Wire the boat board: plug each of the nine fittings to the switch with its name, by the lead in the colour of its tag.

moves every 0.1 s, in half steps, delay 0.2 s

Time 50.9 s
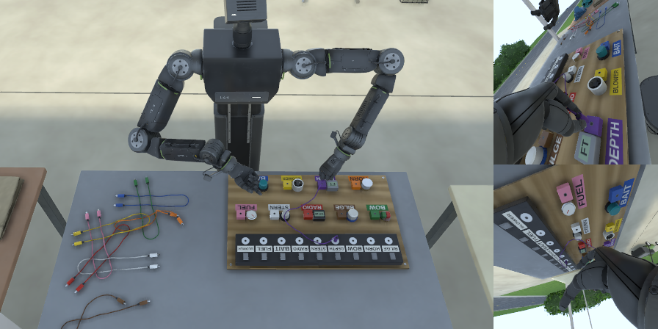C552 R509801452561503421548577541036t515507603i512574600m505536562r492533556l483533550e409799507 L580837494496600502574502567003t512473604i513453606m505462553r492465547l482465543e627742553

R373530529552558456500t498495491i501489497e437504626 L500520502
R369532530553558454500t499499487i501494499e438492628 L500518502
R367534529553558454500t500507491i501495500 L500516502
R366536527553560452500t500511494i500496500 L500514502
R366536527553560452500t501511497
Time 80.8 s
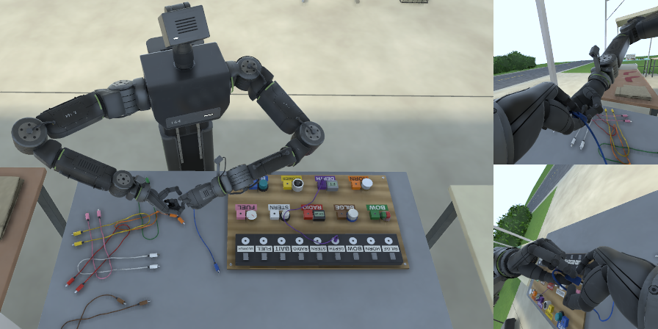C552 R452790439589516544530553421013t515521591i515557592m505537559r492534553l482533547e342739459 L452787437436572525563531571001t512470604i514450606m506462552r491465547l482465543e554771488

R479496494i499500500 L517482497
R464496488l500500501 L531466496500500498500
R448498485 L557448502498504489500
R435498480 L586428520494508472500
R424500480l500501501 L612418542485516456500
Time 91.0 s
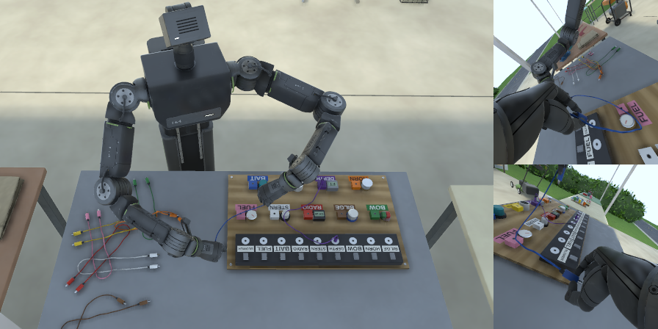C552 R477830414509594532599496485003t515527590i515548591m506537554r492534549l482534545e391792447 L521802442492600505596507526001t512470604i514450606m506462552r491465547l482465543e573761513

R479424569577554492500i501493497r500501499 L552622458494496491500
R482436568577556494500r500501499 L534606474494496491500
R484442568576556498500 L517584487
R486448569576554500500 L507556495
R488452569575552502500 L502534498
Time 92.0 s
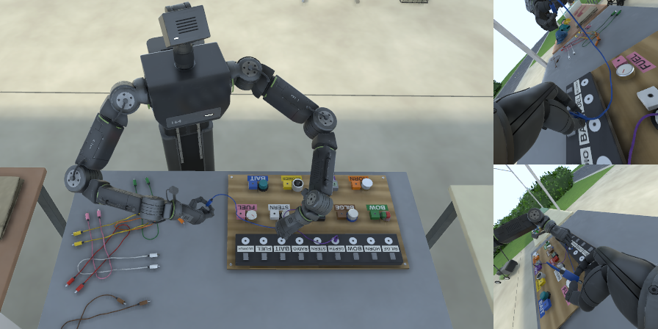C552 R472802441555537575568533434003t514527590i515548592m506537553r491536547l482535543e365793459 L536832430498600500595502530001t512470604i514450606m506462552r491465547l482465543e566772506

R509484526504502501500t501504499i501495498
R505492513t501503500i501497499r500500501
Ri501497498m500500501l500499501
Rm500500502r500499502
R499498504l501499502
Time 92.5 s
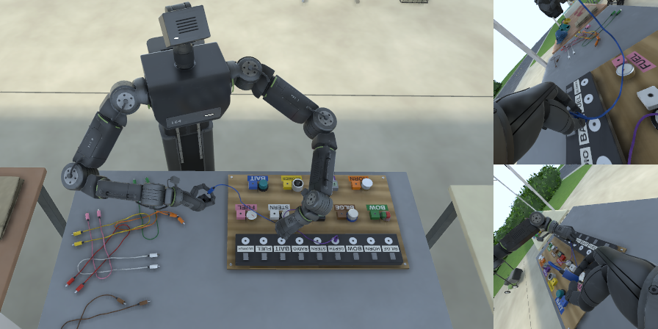C552 R474796450562525574561544434003t515527590i515548592m506537553r491536547l482535543e363793461 L536832430498600500595502530001t512470604i514450606m506462552r491465547l482465543e566772506

hold
hold
hold
hold
L498498502
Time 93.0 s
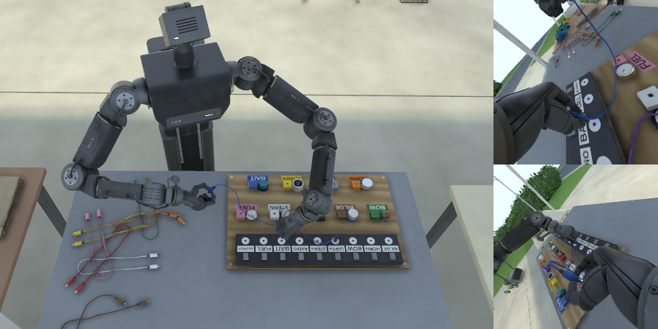C552 R474796450562525574561544434003t515527591i516548592m506537555r492535549l482534545e363793461 L536832430498600500595502530001t512470604i514450606m506462552r491465547l482465543e566772506

L496498501
hold
hold
hold
L501508504495500505500
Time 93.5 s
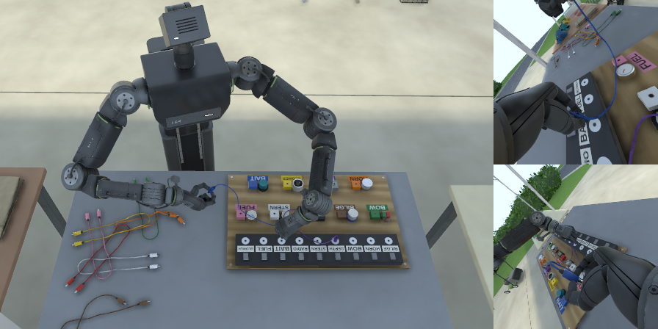C552 R474796450562525574561544434003t515527591i516548592m506537555r492535549l482534545e363793461 L535832430498600500595502530001t512470604i514450606m506462552r491465547l482465543e566772506

L503518505492500509500
L503526507492500511500
L503530507492500509500
L501530504
L500526502
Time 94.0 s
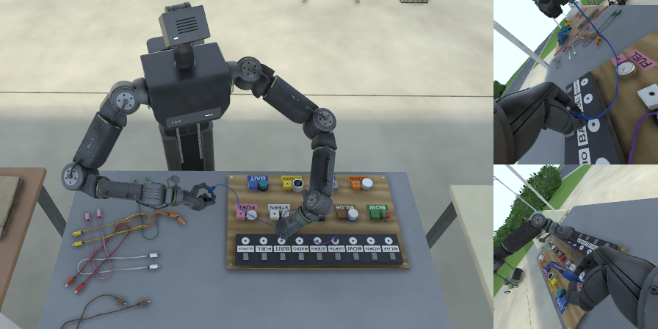C552 R474796450562525574561544434003t515527591i516548592m506537555r492535549l482534545e363793461 L536834430494600497595506530001t512470604i514450606m506462552r491465547l482465543e566774507

L498522502
L500518502
L500514502e495502493
L500514502
L500514502
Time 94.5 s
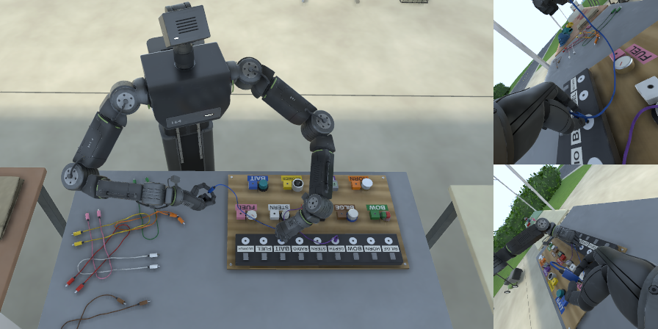C552 R474796450562525574561544434003t515527591i516548592m506537555r492535549l482534545e363793461 L536839430492600495595509530001t512470604i514450606m506462552r491465547l482465543e565777507

hold
L498506502
hold
hold
hold
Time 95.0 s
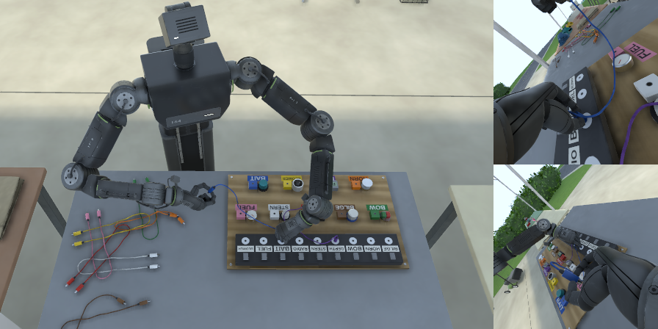C552 R474796450562525574561544434003t515527591i516548592m506537555r492535549l482534545e363793460 L536841430492600495595509530001t512470604i514450606m506462552r491465547l482465543e565777507

L500508502
L500512502
L498516502
L498518502
hold
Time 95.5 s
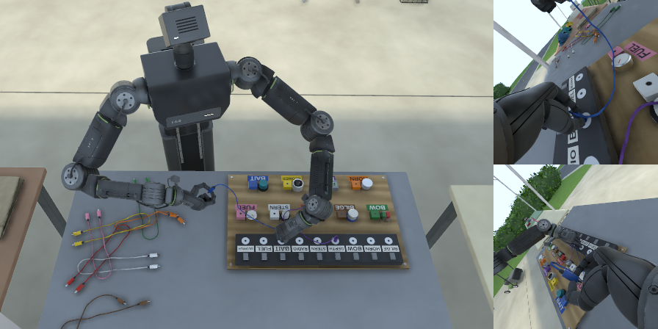C552 R474796450562525574561544434003t515527591i516548592m506537555r492535549l482534545e363793460 L536841430492600495595509530001t512470604i514450606m506462552r491465547l482465543e565777507

Rt501504498i500497499m500500501r500500501
hold
hold
hold
hold
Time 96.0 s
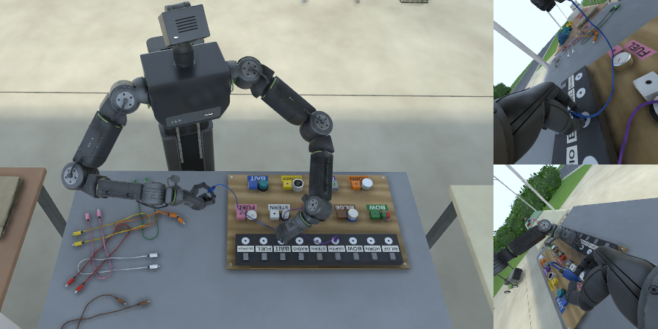C552 R474796450562525574561544434003t515527591i515548592m506537556r492535550l482534545e364793460 L536842430492600495595509530001t512470604i514451606m506462552r491465547l482465543e564778506

L497516504t502483494i502518492r500499500
L497518504t503482494i503519492
hold
L498518502
hold
hold
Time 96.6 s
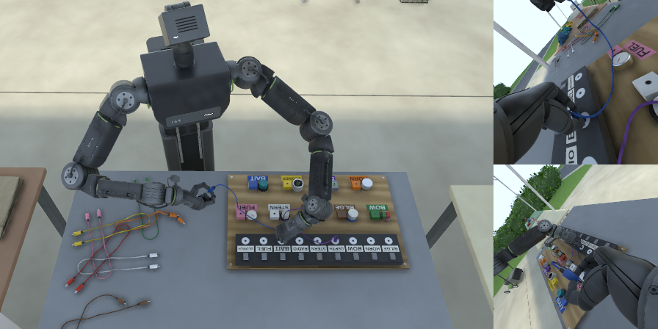C552 R473796450562525574561544434003t516527590i515548592m506537556r492535550l482534545e364793460 L536842430492600495595509530001t511470604i513451605m506462552r491464547l482465543e564778506

L498504502
L498494502t503484494i503517493
L498492502t503485495i503516494
Li503515494
L498494502t503486495
Li502514495
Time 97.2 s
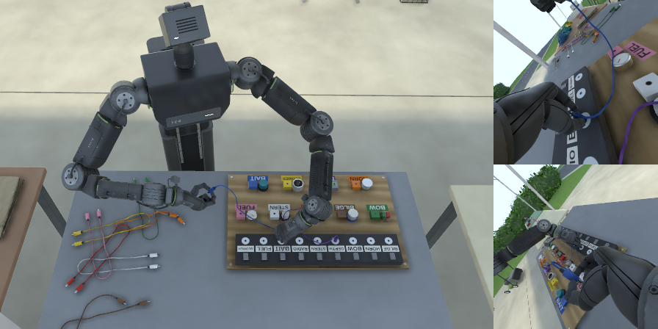C552 R474796450562525574561544434003t516527590i515548592m506537556r492535550l482534545e364793460 L536841430492600495595509530001t512470604i513451606m506462552r491464547l482465543e564777507

Lt502486496
hold
Lt501490497i500511496
Lt501496499i500504499
Lt500500499i500499500
Lt500501500i501498500
Lt500501500
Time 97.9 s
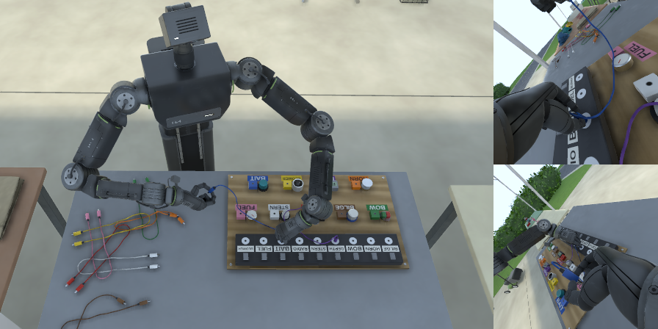C552 R474796450562525574561544434003t516527590i515548592m506537556r492535550l482534545e363793461 L536841430492600495595509530002t512471605i514451606m506462552r491464547l482465543e565777507

Lt500502500i500498500
Lt501505500i500494500m500500502r500501501l500500501
Lt501508500i499492500m500501505r500501504l500501503
Lt501505500r500501503
Lm500500505r500502504l501502503
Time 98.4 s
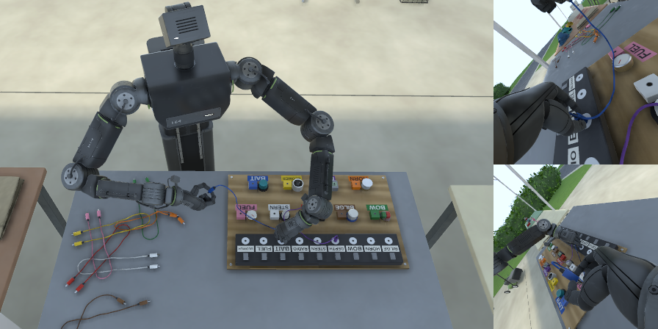C552 R474796450562525574561544434003t516527590i515548592m506537556r492535550l482534545e363793461 L536841430492600495595509530007t512475605i514448606m506462553r492464548l482465543e565777507

Li499499500m500500505r500501504l501501503
Lm500500505l501501503
L500498502m500501505r500499503
L499486504m499500503r500500502
L497470504m499500502l500500501
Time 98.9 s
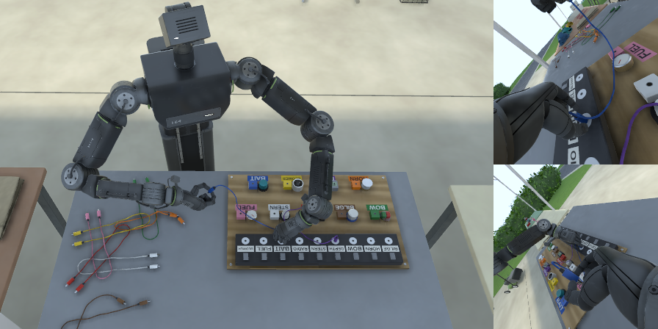C552 R474796450562525574561544434003t516527590i515548592m506537556r492535550l482534545e363793461 L536841430492600495595509530015t512480605i513441606m506463560r492466554l482467548e565777507

L489440506
L480408510500498500500m500500499e527456518
Rt499503499i501496498 L459378520500490502500
L439358528499480504500
L417350536502472509500
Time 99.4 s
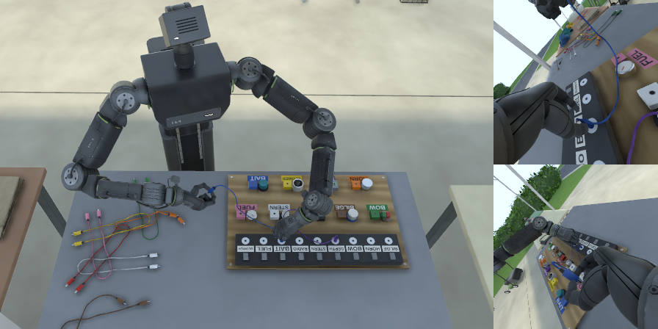C552 R474796450562525574561544434003t516527590i515548592m506537556r492535550l482534545e363793461 L534833431493600495595509530015t512480605i513441606m505463563r492466555l482467550e567774509

L401350543506466511500
L388358546510462519500
L377366550513458525500e515458515
L369378550517456536500e507466504
L362390553521456545500e503476496
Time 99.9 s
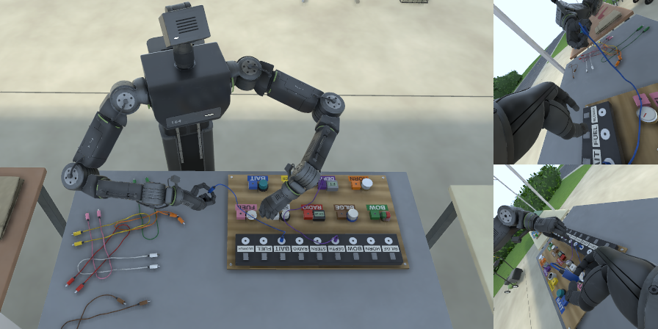C552 R474796450562525574561544434003t515527590i516548592m506537556r492535550l482534545e363793461 L519805437489599495588512547015t512480605i513441606m505463562r492466555l482467550e574763516

L363412551523458556500e499490494
L370434546524462560500
L392464537519470557500
L417486525514478548500
L446500515508486532500
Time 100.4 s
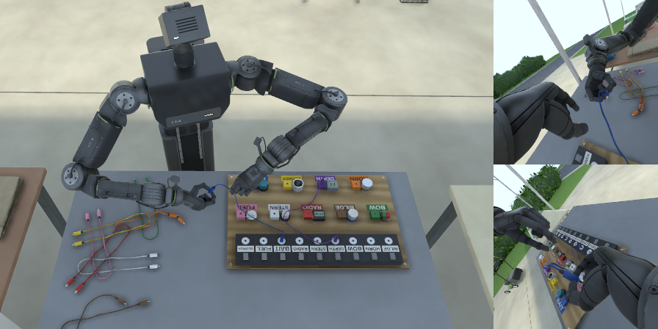C552 R474796450562525574561544434003t515527590i516548592m506537556r492535550l482534545e363793461 L493785445462592500564526572015t512480605i513441606m505463562r492466555l482467550e575758516

L467506509
hold
hold
hold
hold
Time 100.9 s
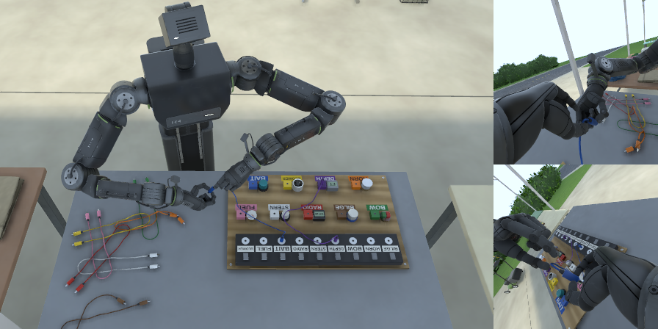C552 R474796450562525574561544434003t515527590i516548592m506537556r492535550l482534545e363793460 L481784448443582501550534580015t512480605i513441606m505463562r492466555l482467550e574762515

L495506503498498500500
L489512506496498501500
L482518506493496503500
L478522508493496503500
L476524505
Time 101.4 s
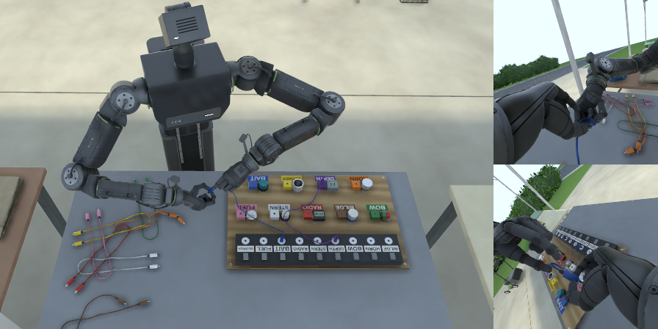C552 R474796450562525574561544434003t515527590i516548592m506537556r492535550l482534545e363793461 L480785449442582499549535580015t512480605i513441606m505463562r492466555l482467550e574763515

L478524506
L481522502498498500500
L483518503
L487514501
hold
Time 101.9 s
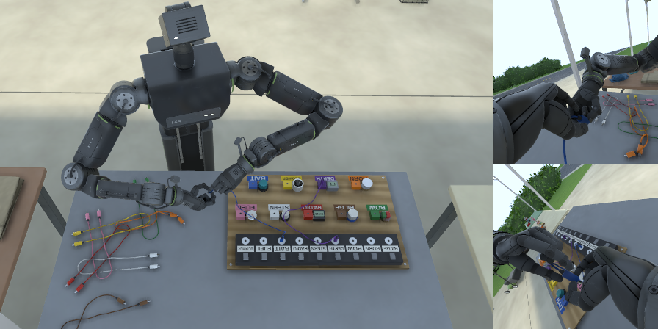C552 R474796450562525574561544434003t515527590i516548592m506537556r492535550l482534545e363793461 L476790449442581496547538580015t512480605i513441606m505463562r492466555l482467550e572767514

Rt501503499 L496504501
hold
hold
hold
L499500504t500496500i500505500
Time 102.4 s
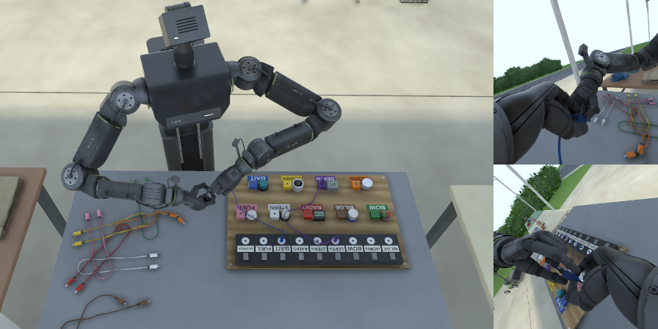C552 R474796450562525574561544434003t515527591i516548592m506537556r492535550l482534545e363793461 L474791449442581496547538580015t512480605i513441606m505463562r492466555l482467550e571769513

L501500504t500494500i500507500
Li500507500
L502500502t500495500i500508500
Lt500495500i501508500
Lt500495500i501508500
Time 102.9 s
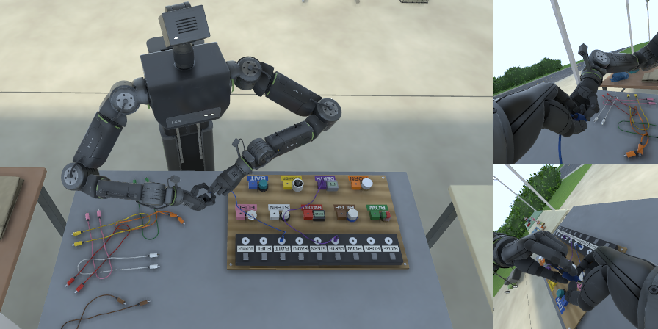C552 R474796450562525574561544434003t515527591i516548592m506537556r492535550l482534545e363793461 L475791449442581496547538580007t513475605i513447606m505463562r492466555l482467550e571769514

Lt500497499i501506498
Lt501490497i502512496m500500499r500500499l500500499
Lt501485495i502516494m500500497r500500497l500500498
Lt502482495i503517494l501500498
Rt501504498i501495497r500500499 Lt501482495m500500497l501500498
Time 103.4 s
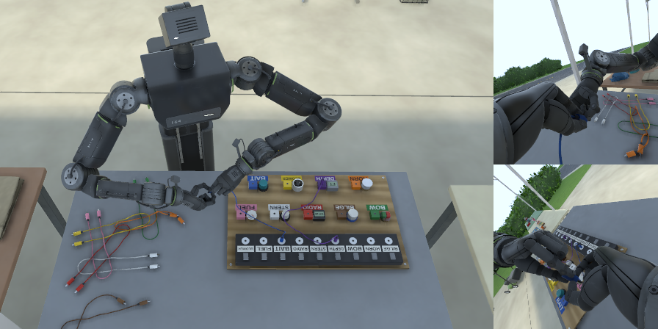C552 R474796450562525574561544434003t515527591i516548592m506537556r492535550l482534545e363793461 L475791449442581496547538580003t513474605i514453606m505463562r492466555l482467550e571769514

Rt501505498i501494497m500500499l500500499 Li503515494m500500497r500500498l501499498
Rt501506497i501494496m500500498r500501498l500500498 Lr500500498
Rt501507497i501493496
Rm500500498r500501498 Lt502482494m500500497r500500498l500500498
Rl500501499
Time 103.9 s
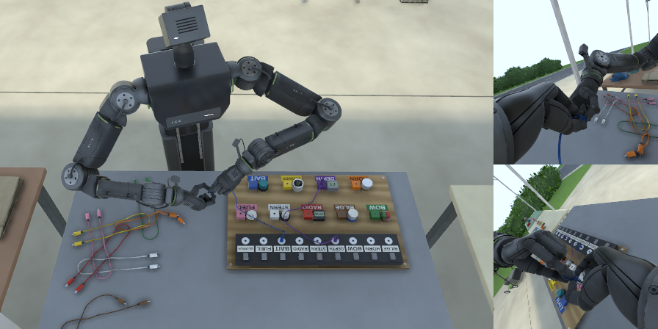C552 R474796450562525574561544434003t515527591i516548592m506537555r492535549l482534544e363793461 L475791449442581496547538580003t512474606i514455606m505463557r492466551l483467546e571769514

hold
Lt503482494m500499498r500499498l500499498
Rt501505497i501495497
Rt500502499i500498499
Rt500499500i500501500
Rt500499500i500501500 Li501514495r499499499l500499499
Rt500498500i500502500
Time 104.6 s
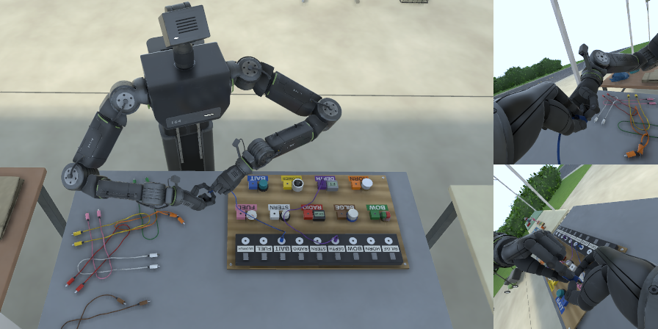C552 R474796450562525574561544434003t515527591i515548592m506537553r492536547l482535543e364793461 L475791449442581496547538580003t512474605i515455606m505462553r492466548l482466543e571769514

Rt500497500i500502500 Lt504485496i501509497
Rt500494501i499507499m500500501r500499501l500499501 Lt504488497i501506498r500499500l500500501
Rt499496500i499507499m500499505r500500503l500499503 Lm500500501r500500501l500501502
Rm500499506r500498505 Lm500501502r500500502
Rt499500499m500499506r500499503l501499505 Lt502487497
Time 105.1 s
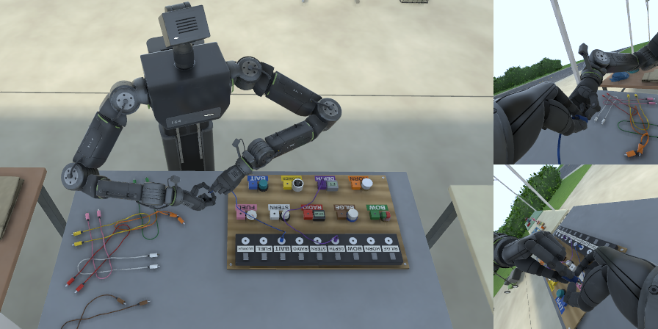C552 R474796450562525574561544434009t515523591i515552592m506537553r492536547l482535543e363793460 L475792449442581496547538580004t513475606i514455606m505462553r491465547l482465543e571769514

Rm500500505r500500502
R495498497r500500502 L502494502
R488496489l500499502 L507488504
R476494479l500500501 L521474508500502500500
R463492472r500500502l500500501 L534464513500504498500
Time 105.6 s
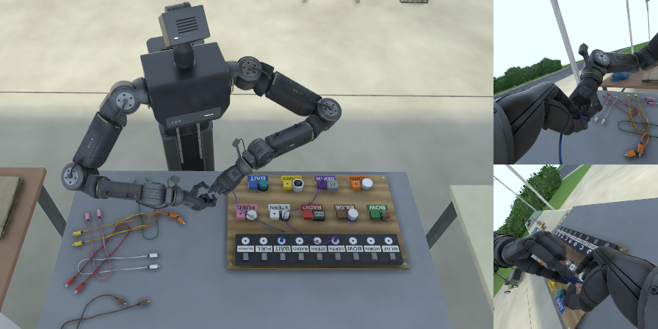C552 R474796450562525574561544434013t514521591i514557591m506536562r492535552l482533548e363793461 L475791449442581496547538580004t513475606i514455606m505463555r491465549l482466544e571769514

R448494467 L546466524499512494500
R438498464 L551476537501524486500
R430502463r500499501 L558492555501538478500
R428504464 L564508573500552471500t501486496i501508497m500500501
R431506467 L572530595495566464500t501484496i502509497m500499500
